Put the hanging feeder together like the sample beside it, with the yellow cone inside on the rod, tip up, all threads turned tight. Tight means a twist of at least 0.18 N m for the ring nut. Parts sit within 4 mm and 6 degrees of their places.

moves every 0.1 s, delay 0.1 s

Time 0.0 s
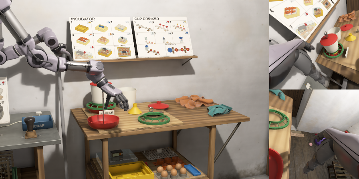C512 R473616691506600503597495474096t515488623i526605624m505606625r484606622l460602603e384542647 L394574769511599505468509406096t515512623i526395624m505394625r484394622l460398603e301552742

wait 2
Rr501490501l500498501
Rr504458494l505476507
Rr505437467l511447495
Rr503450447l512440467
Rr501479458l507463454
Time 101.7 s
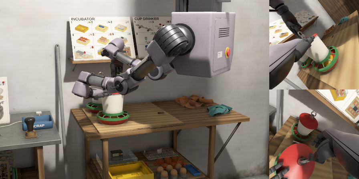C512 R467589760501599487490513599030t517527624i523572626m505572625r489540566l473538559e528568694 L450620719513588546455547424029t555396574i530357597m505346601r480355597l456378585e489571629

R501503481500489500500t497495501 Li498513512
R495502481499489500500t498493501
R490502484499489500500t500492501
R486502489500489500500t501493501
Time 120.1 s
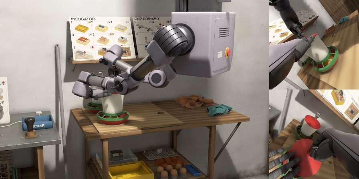C512 R464594749499600501494499600011t515533624i521557625m505561625r488542556l472541551e529574680 L450620719513588545456546423030t555396574i530357597m505346601r480355597l456378585e489571629

R503501499499519499500 Li498511511
R503501499499519500500 Li498511511
R503501499499519500500
R503501498499519499500
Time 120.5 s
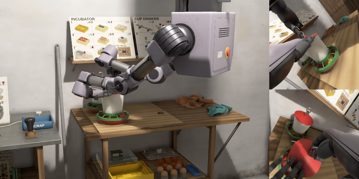C512 R464594750499600501519499598011t515533624i521557625m505561625r488542556l472541551e526570682 L450620719513588545456546423030t555396574i530357596m505346600r480355597l456378585e489571629

R503501498499520499500
R504501498499519500500
R503501498499519500500
R503501498499520499500
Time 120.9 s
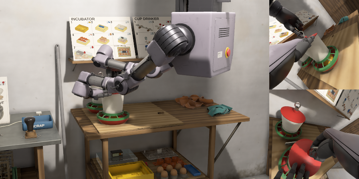C512 R464594750499600501546499589011t515533624i521557625m505561625r488542556l472541551e523564685 L450620719513588545455546423030t555396574i530357596m505346601r480355597l456378585e489571629

R503501498499518499500
R503501498499514500500 Li498512512
R502501498499510500500 Li498512512
Li498512512
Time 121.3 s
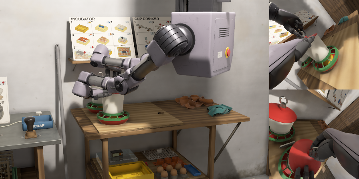C512 R464594750500600501566499575011t515533624i521557625m505561625r488542556l472541551e519555689 L450620719513588545455546423030t555396574i530357597m505346601r480355597l456378585e489571629

hold
Rt503530487i499485494m500483492r500501499
Rt504533485i499483493m500482491 Li498512512
Rt502521492i499490496m500489495 Li498512512
Rt500504499i500498499m500498499r500499501 Li498512512
Rt500499500i500501500m500501500
R503501498 Li498512511
R503501498500499500500t500500499 Li498512511
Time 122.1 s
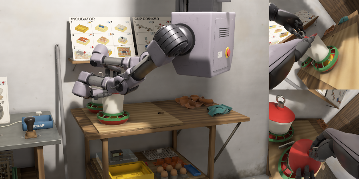C512 R464594750500600501567500574014t515531624i521558625m505563625r488542556l472541551e518553690 L450620719513588545456546423030t555396574i530357597m505346601r480355597l456378585e489571629

R502502498500498500500t500500499i500500499m500501500 Li498512511
R501502498500493500500t500497500i500504500m500504500
R501501498500481500500t500494500i501511500m500507500r500499504l500498503
R501502497499468499500t500490500i501514500m500510500r500498506l500499504 Li498512512
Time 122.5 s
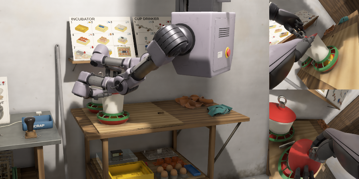C512 R464594750500600501564500577018t515529624i522560625m505564625r488542556l472541551e519555689 L450620719513588545456546423030t555396574i530357597m505346601r480355597l456378585e489571629

R501502496499454499500t500493500i501509500m500507500r500498506l500499504 Li498512512
R501502496500446500500t500497500m500502500r500499505l500499505 Li498512512
R502502497501443500500r500500504
R502502497501441500500l500499503
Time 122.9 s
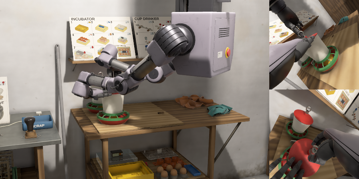C512 R464594749500600499506501600037t515521624i523572625m505573625r489540563l473539556e527572682 L450620719513588545456546423030t555396574i530357597m505346601r480355597l456378585e489571629

R503501497500441500500l500499502
R502501497500441500500
R502501498500441500500
R502501497499441500500 Li498513512
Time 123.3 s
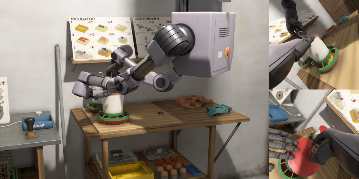C512 R465594749501600501428500569036t515521624i523572625m505572625r489540566l473537559e537581684 L450620719513588545456546423030t555396574i530357597m505346601r480355597l456378585e489571629

R503500497498440500500 Li498513512
R503500498498440500500 Li498513512
R503501499498442500500
R503501499498446500500
